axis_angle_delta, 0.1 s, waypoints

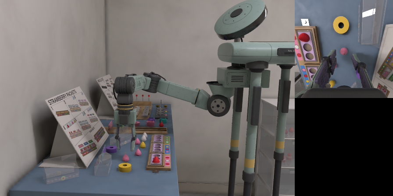R 649 295 67, -1 0 -100, 100 0 -1, 45. Base. Camera 491 1389 447, 6 -98 -16, -100 -7 1

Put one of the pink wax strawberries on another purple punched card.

position: 0.0 0.0 -1.8; rotation: -0.36 -0.79 -0.50 0.2
base: 0.0 0.0 0.0
